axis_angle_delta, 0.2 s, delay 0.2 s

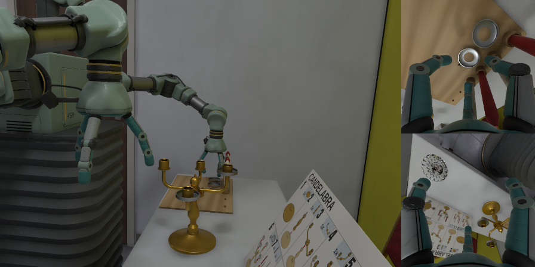R 329 -328 309, 0 0 -100, 0 100 0, 142, tips 0 -82 147, 71 41 147, -71 41 147. L 500 422 80, -1 0 -100, 47 88 0, 69, tips 0 43 146, 37 -21 147, -37 -21 146. Base. Camera 551 -845 464, -9 98 -17, 99 10 4

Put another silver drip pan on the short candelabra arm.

right position: 0.0 0.0 0.0
left position: 0.0 -0.1 -0.5; rotation: -0.20 -0.98 0.03 0.2; gripper: 7.0; thumb: 0.0 -0.1 0.0; index: 0.0 0.1 0.0; middle: 0.0 0.0 0.0
base: 0.0 0.0 0.0
